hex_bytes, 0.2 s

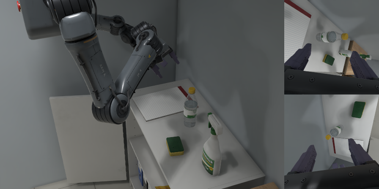R 83 773 1248, 46 86 22, -78 51 -36, 78. L 62 914 1489, 68 66 -31, 34 -67 -66, 94. Base. Camera 1547, -1 59 81, 100 3 0

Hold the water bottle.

7747BE82B80E896B602B97FD83A8767F58625A1000800800800
